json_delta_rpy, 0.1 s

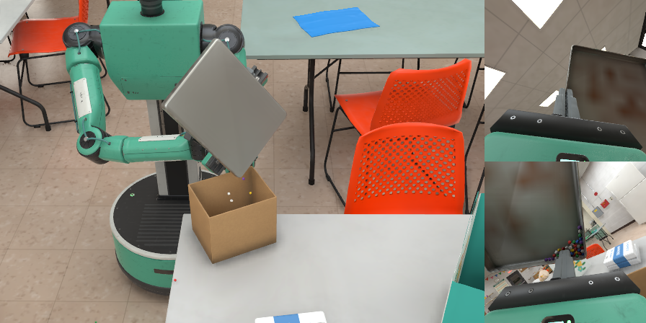R 683 313 284, 76 57 32, 64 -58 -50, 0. L 595 336 494, 61 0 79, 64 -58 -50, 3. Camera 2031 394 1275, -80 -5 -59, -4 100 -3

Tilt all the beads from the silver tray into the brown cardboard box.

{"right": {"position": {"x": -0.3, "y": 5.1, "z": 2.9}}, "left": {"grip": 0.00}}
